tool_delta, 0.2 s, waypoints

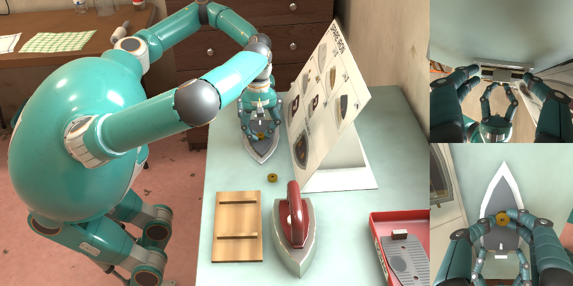R 52 790 1105, 0 100 -1, -100 0 -2, 15, tips 0 -16 146, 12 16 146, -12 15 146. L 55 805 1213, -8 60 -79, 100 7 -6, 76, tips 0 47 146, 12 -46 147, -12 -46 147. Base. Camera 830, -6 59 81, 100 9 0

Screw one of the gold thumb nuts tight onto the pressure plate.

R501500500500500558485t500514495i500492497m500491497 L508499505502501498499t500500500i500502500
